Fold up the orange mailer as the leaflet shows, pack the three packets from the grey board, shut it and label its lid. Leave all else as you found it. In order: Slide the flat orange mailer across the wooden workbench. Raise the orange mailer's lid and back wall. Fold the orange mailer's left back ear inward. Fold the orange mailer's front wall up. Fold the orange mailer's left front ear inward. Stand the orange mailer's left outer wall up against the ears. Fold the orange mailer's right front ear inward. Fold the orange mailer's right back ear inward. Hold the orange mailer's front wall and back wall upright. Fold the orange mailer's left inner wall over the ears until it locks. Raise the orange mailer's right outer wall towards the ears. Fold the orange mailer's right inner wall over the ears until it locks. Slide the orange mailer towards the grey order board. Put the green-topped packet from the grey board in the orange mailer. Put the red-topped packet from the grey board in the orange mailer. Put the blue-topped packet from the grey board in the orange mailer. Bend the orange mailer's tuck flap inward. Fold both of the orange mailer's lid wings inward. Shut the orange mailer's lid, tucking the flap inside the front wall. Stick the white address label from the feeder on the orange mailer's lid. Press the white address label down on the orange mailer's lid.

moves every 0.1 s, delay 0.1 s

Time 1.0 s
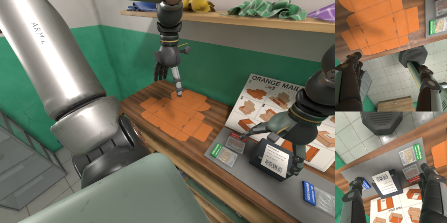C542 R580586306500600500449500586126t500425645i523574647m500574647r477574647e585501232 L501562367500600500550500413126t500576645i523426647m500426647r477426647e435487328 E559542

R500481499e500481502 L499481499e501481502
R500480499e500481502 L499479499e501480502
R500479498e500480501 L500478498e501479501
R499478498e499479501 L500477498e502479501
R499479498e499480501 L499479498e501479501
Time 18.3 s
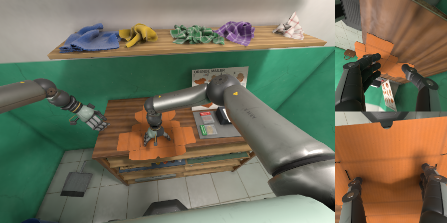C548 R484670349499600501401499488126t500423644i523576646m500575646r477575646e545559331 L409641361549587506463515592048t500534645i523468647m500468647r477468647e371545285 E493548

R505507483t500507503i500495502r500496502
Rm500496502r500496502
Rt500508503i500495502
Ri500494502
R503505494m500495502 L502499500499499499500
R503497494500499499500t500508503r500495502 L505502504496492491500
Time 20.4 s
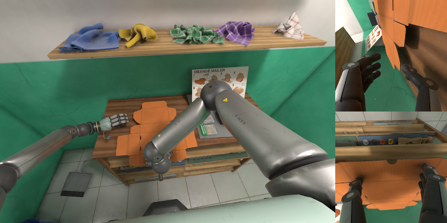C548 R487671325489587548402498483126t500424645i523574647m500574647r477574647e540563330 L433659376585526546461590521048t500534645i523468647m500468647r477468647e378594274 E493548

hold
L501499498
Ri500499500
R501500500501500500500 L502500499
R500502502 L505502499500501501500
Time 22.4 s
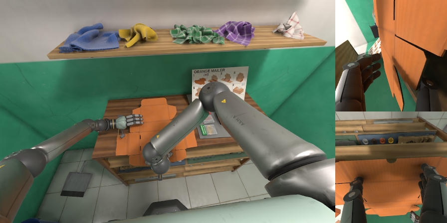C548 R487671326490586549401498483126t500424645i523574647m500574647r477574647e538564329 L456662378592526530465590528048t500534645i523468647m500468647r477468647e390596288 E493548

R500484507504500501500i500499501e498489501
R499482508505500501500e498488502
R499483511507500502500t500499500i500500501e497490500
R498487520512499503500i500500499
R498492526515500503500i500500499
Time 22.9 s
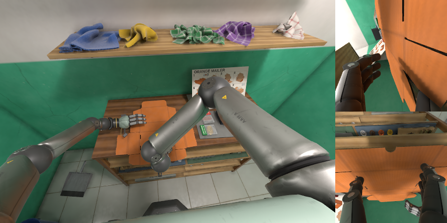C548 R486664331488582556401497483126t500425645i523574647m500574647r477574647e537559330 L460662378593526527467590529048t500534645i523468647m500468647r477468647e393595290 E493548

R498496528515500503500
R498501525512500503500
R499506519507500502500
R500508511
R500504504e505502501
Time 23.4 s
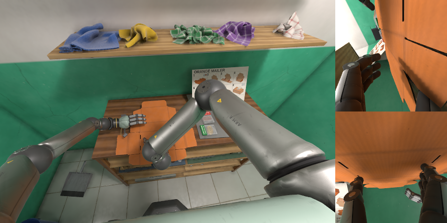C548 R485663345485567573402497482126t500424645i523573646m500574647r477574647e535562329 L460663378593526527467590529048t500534645i523468647m500468647r477468647e393595290 E493548

R501500500
hold
hold
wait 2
R501500498
hold
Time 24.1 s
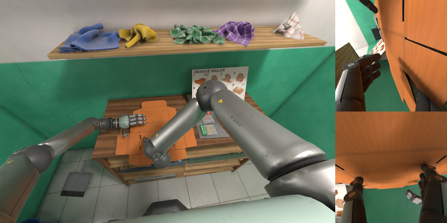C548 R485664347485567573402497482126t500424645i523574646m500574647r477574647e536563329 L460663378593526527467590529048t500534645i523468647m500468647r477468647e393595290 E493548

hold
hold
R501501498
R501504498
R501505499
R501505499 Lt500499500
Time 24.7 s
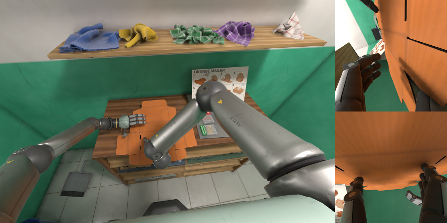C548 R485665346484566573402496482126t500424645i523574646m500574647r477574647e536563329 L460663378593526528467590529048t500534645i523468647m500468647r477468647e393595290 E493548

R501505498
R501506498
Ri500500501 Lt500498500
R500506498i500499501 Lt500497500
hold
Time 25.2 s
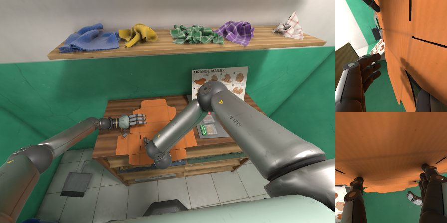C548 R485666347483566573402494482126t500424645i523575646m500574647r477574647e536563329 L459663378593526528467590529049t500535645i523468647m500468647r477468647e393596290 E493548

Ri500499501
Lt500496499
hold
hold
R500506499 L501496496506504502500t500496499
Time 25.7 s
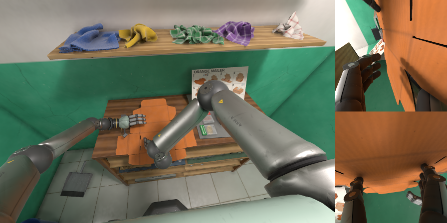C548 R484666347482566573402493482126t500424645i523574647m500574647r477574647e537563329 L459663378593526528467590529048t500534645i523468647m500468647r477468647e393596290 E493548

R500507499 L500493492514508504500
R500508499 L500491489518509505500t500496500
L500490487518509505500
L500489486519510505500t500495500
Ri500497501 L501490486518510505500
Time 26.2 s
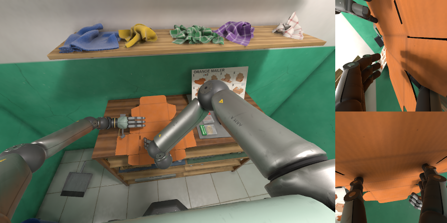C548 R484667347481566573402492482126t500424645i523576646m500574647r477574647e537563330 L459659374594526521467575557049t500535645i523468647m500468647r477468647e389592290 E493548

Rt500500499 L501491485519510505500
Ri500496501 L501492484519510505500t500494499
R500508499 L501494483519509505500t500494499
Ri500495502 L501496483519508505500
L501498483519508505500t500493499
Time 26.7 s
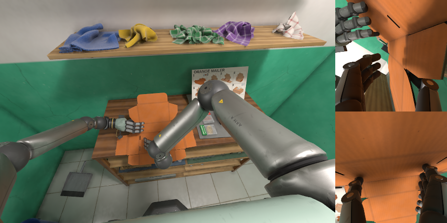C548 R484667347481566573402492482126t500425645i523577645m500574647r477574647e537563330 L459655366595528514474546585049t500535645i523468647m500468647r477468647e383586288 E493548

Ri500494503 L501498483519508506500
R501507499 L501499482519507506500
R501508499i500493503 L501499482519507506500e490486497
Ri500492503 L501501481519508507500
R500507499 L500502482518508508500
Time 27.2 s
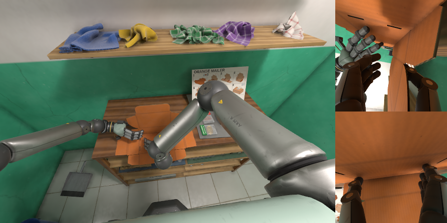C548 R485668347482566573402492482126t500424644i523577646m500574647r477574647e537563330 L459655357593534511485509598047t500533645i523468647m500468647r477468647e377579285 E493548

R500508499i500491503 L501505481517508509500
R501508499 L501507479517508510500t500496499
Ri500491504 L501510478515507510500
L501511479512506509500t500497499
R501508499i500490504 L501511482509506508500
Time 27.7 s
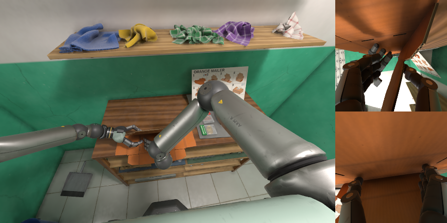C548 R484668347481566573402491482126t500424644i523576646m500574647r477574647e537563330 L459659346588547511501476597046t500532645i523468647m500468647r477468647e372572282 E493548

L501511486506504506500
Ri500489504 L500502499500500501500t500498499
L499492512492496495500
L499487521487493491500t500498500
R501509500i500489504 L498486524485492489500
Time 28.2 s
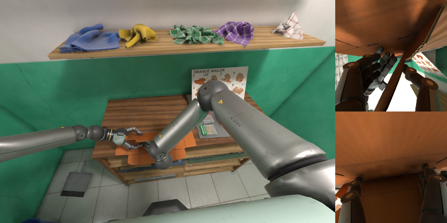C548 R484668347481566573402491482126t500424644i523575646m500574647r477574647e537563330 L459660346587548510502476597046t500532644i523468647m500468647r477468647e371571282 E493548

L499490517489495492500
Ri500488504 L500495506496498497500t500500501
hold
Lt500501500
Ri500488504 L500500500500500500500
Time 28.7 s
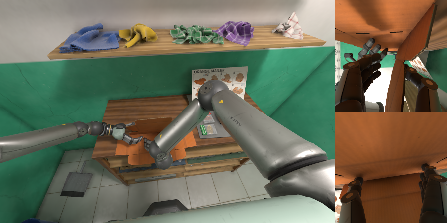C548 R484668347480566572402490482126t500424644i523575646m500574647r477574647e537563330 L459656352590541510494489599047t500533645i523468647m500468647r477468647e373574283 E493548

Ri500488504 L501500500
R502509500 L501499501498499500500
L498498507491497497500
Ri500487504 L496497514484494494500
L495497517481492492500
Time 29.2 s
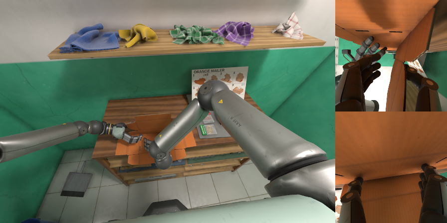C548 R484668347481566573402490482126t500424644i523575646m500574647r477574647e537563330 L458656354591539510490499599048t500534645i523468647m500468647r477468647e374575284 E493548

L495497517480492492500
L495498517480492494500
L494500515480491498500
L492505511479490505500
Ri500486505 L490510507479489512500
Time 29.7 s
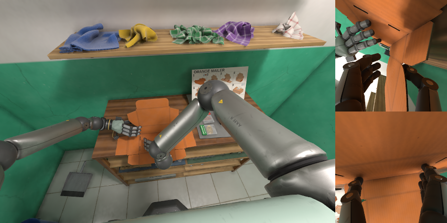C548 R484668347480566572402490482126t500424644i523575646m500574647r477574647e537563330 L455656363593535511475538589048t500534645i523468647m500468647r477468647e379581287 E493548

L490513505479489515500
L490513504479490515500t500501500
L492510503483491513500
L495506500487493510500
Ri500485505 L499497490493497506500
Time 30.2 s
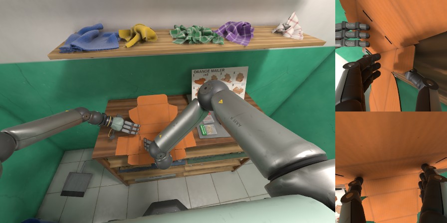C548 R484668347480566572402490482126t500424644i523575646m500574647r477574647e537563330 L449662365578561511447556564048t500534645i523468647m500468647r477468647e379575291 E493548

L503489481
L509485478t500499500
L515485480e489492490
L522489486
L526493491
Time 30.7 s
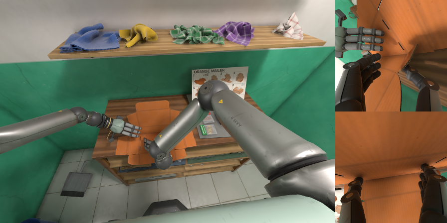C548 R484668347481566573402490482126t500424644i523574647m500574647r477574647e537563330 L453657356576565510444556561050t500536645i523468647m500468647r477468647e374570286 E493548

L527496499t500496500
L523497503499500499500t500494500
L509491500497499498500t500492499
R501509503 L493482496496498498500t500490499
R501508502 L482477495495496499500t500491499
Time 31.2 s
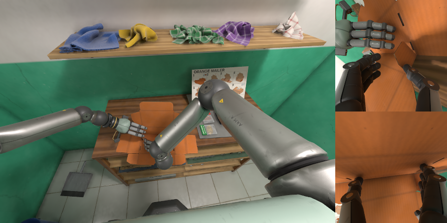C548 R484668346480566572402490482126t500424644i523572647m500574647r477574647e537562330 L460653355576565509443559558050t500536645i523468647m500468647r477468647e374570287 E493548

Ri500488504 L480477494494495499500
L487485496496497499500t500499500
Ri500489504 L496495499t500503500
Ri500489503
Lt500504500
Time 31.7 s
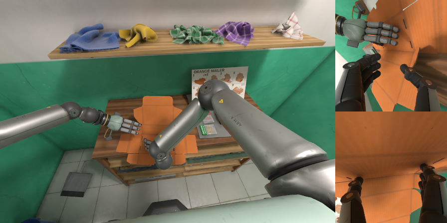C548 R484667346480566572402491482126t500424644i523573647m500574647r477574647e537562330 L454645353576564509441563551045t500531645i523468647m500468647r477468647e369566282 E493548

Ri500489503
Ri500489504
Ri500490504 L500500500
L499500501
R501509502
L500500500
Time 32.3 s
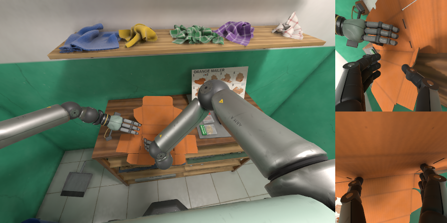C548 R484668346480566572402491482126t500424644i523573647m500574647r477574647e537562330 L453646353576564509441563551048t500534644i523468647m500468647r477468647e369566282 E493548

hold
Ri500491503
R501503502 L498500490498496497500
R501492502e505512499 L492500473494489492500
R503487503497502494500e515504503 L487500457492483488500
R507490503489503495500i500499500 L486499449491480486500
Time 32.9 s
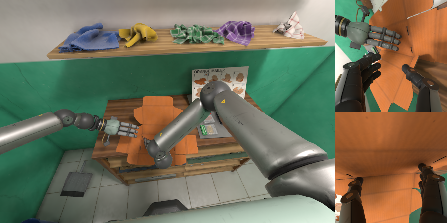C548 R485666346483568571402494482126t500424644i523567649m500574647r477574647e539564329 L451646345579559514441570540048t500534644i523468647m500468647r477468647e366567273 E493548

R511496503482504495500i500507498 L488500446490479485500
R514500505474505495500i500508497 L488502447490478485500
R515501507469506495500i500507498 L493509451491479486500
R515501509468507496500e522489502 L499520456491482487500
R514502508469506496500e513494501 L505531459492484488500
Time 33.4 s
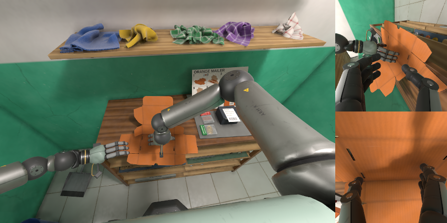C548 R491665349495593536400498493126t500424644i523573647m500574647r477574647e553556333 L445649318582543538453588503048t500534644i523468647m500468647r477468647e355566242 E493548

R512502506473505497500e503501500 L510537465494487490500e504519499
R509505503480504498500 L512536470496489492500
R506511501488503499500 L511532474497491494500
R503511499 L508522481497494496500
R502505499499500500500 L504509492
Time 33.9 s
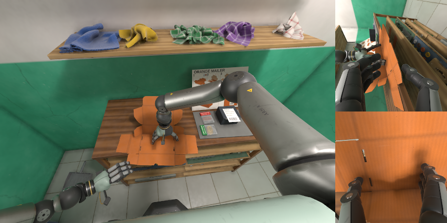C548 R496669350500600499400500501126t500424644i523574647m500574647r477574647e556557333 L449667301579535551469594485048t500534644i523468647m500468647r477468647e357576238 E493548

L502501498500499500500
hold
R501501499
R501503499
R501505499
